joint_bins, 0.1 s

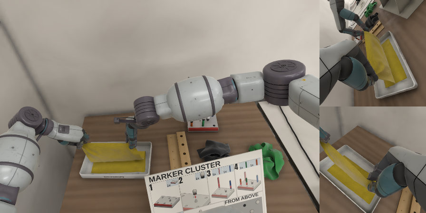R joints 94 8 -99 88 53 -65 95, 668 259 177, -20 25 -95, 98 1 -21, 0, tips 22 50 153, 33 64 156, 6 60 155. L joints 56 56 -36 74 101 -78 -100, 724 477 178, 31 -2 -95, 9 100 1, 0, tips 13 -52 152, 27 -55 152, 6 -67 157. Torso joints 530. Base. Camera 28 240 931, 73 -14 -66, -24 -97 -6

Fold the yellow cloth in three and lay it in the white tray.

126 127 128 128 127 128 128 0 128 128 128 128 128 128 128 128 128 125 129 128 129 128 129 128 0 128 128 128 128 128 128 128 128 128 128 128 128 128
